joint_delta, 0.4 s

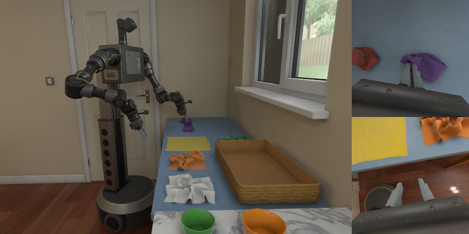R joints 7 66 -37 114 -43 -33 79, 407 -395 898, 40 16 -90, 39 -92 1, 42. L joints 23 8 -40 91 -27 -105 75, 509 158 883, 27 37 -89, 27 -92 -30, 5. Torso joints 897. Base. Camera 999 -1504 1299, -33 92 -22, 94 33 -2

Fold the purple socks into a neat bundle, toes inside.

R500500500500500501500500 L560463411407492482518498 B500500500
